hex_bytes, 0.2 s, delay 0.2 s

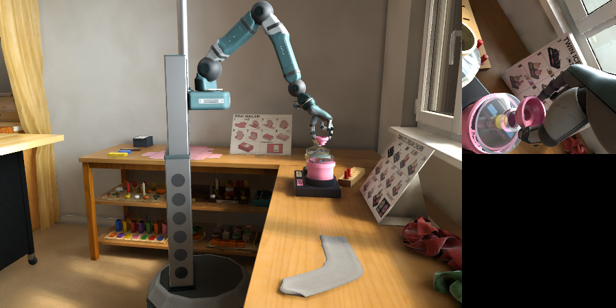R 392 223 1546, -3 97 -22, 100 1 -8, 31, tips 15 15 124, 15 77 125, 6 45 62. Base. Camera 1224, 0 19 98, 100 1 0

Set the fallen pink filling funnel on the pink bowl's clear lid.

7F980B8018187F0803D67800800800800800800800800800800800800
